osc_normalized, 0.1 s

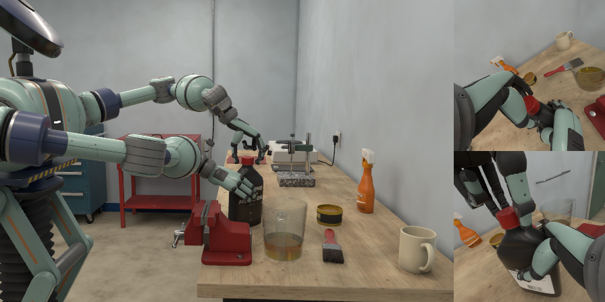R 619 215 114, 59 47 -65, 62 -78 0, 49, tips 15 8 125, 20 72 125, 4 72 125, -12 72 121. L 614 214 219, -1 0 -100, -99 -11 1, 50, tips 15 -14 124, 24 -79 126, 6 -80 125, -10 -40 66. Camera 594 -943 439, -4 99 -16, 100 4 0

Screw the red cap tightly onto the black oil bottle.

[0.000, 0.000, 0.000, 0.000, 0.000, 0.000, 0.28, 0.000, 0.000, 0.000, 0.000, 0.000, 0.000, 0.000, 0.000, 0.000, 0.000, 0.000, 0.000, 0.006, 0.002, -0.001, 0.000, -0.002, 0.300, -0.05, 0.000, 0.000, 0.000, 0.000, 0.000, 0.000, 0.000, 0.000, 0.000, 0.000, 0.000, 0.000]
